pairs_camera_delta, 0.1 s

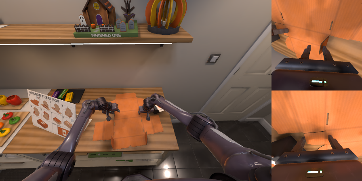R 75 193 884, -7 49 87, -99 7 -12, 81. L -160 172 821, 27 42 87, -94 32 13, 42. Base. Head -7 46. Camera 785, 0 -70 -72

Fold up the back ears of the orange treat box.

R: position x=-1 y=+2 z=+3 rotation rx=+0.0 ry=-0.4 rz=+0.2 grip=-1 | L: position x=+24 y=+8 z=+13 rotation rx=+0.4 ry=+0.3 rz=-0.3 grip=-7
